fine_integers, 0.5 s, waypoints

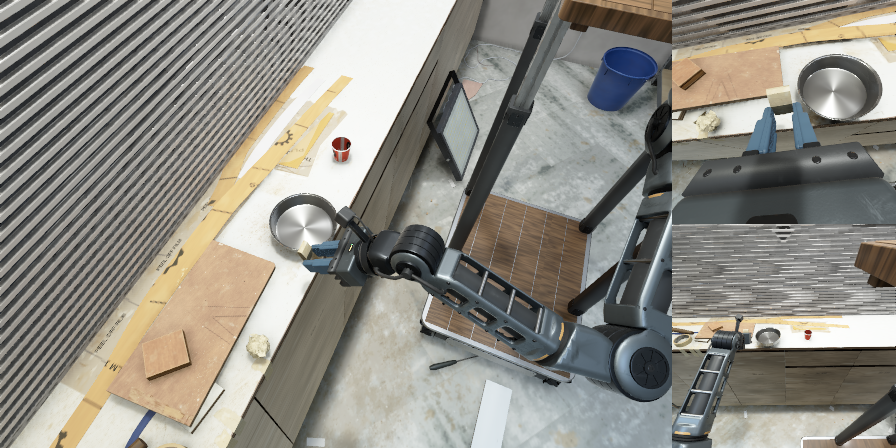R 687 -540 994, 3 -80 -61, -100 -4 1, 26. Camera 1020 -348 1691, -50 -22 -83, -40 92 0
68684,-53998,99441,17088,-16364,8396,2566

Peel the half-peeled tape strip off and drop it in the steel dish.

60250,-60749,98641,17773,-16345,8283,2088
